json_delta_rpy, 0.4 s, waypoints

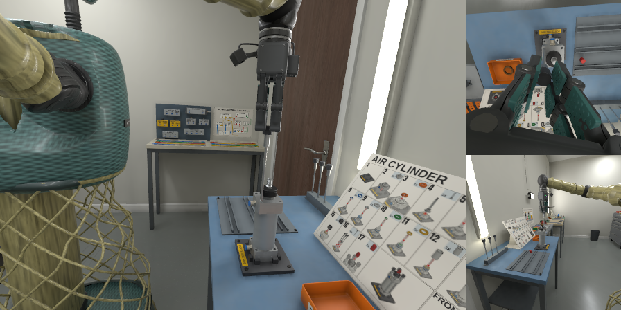R 615 -426 347, 1 -2 -100, 36 93 -1, 17. Base. Camera 471 -862 376, 16 96 -22, 99 -15 6

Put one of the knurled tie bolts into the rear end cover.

{"arm": {"position": {"x": 0.8, "y": 0.5, "z": -67.0}, "grip": 0.08}}
